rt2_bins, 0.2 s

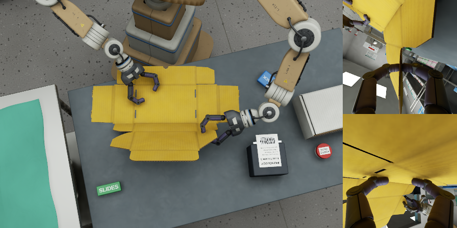R 409 145 6, 30 71 -64, -92 39 0, 46, tips 0 -31 130, 0 32 130. L 481 379 101, 60 -75 -29, 55 65 -52, 0, tips 0 10 129, 0 -5 130. Base. Camera 726 375 1280, -22 -10 -97, -40 92 0

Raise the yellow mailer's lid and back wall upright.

0 128 128 128 128 128 128 143 128 128 128 128 128 128 106 119 134 160 95 90 255 128 128 128 128 128 128 128 128 128
